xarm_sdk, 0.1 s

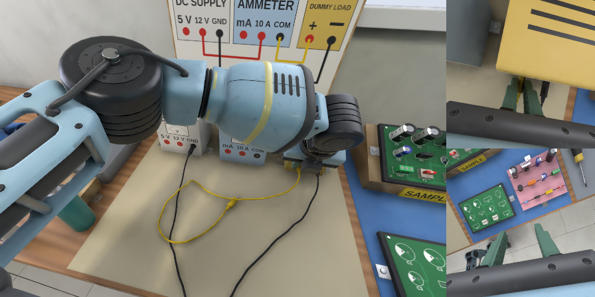R 301 -509 1066, 25 -4 -97, -15 -99 0, 49. L 590 -86 851, 40 1 -92, 2 -100 -1, 12. Base. Head 14 44. Camera 216 20 1233, 70 17 -69, 24 -97 0
right.set_servo_cartesian([301.0, -509.3, 1066.4, 179.9, -14.7, -8.7])
right.set_gripper_position(378)
left.set_servo_cartesian([589.8, -85.8, 851.2, -179.6, -23.7, 1.1])
left.set_gripper_position(89)
base.move(0.0, 0.0, 0.0)
head.move(14.0, 44.0)

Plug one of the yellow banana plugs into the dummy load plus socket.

right.set_servo_cartesian([303.7, -510.0, 1065.2, 180.0, -14.5, -8.8])
left.set_servo_cartesian([599.8, -86.2, 851.1, -180.0, -25.0, 1.0])
left.set_gripper_position(3)
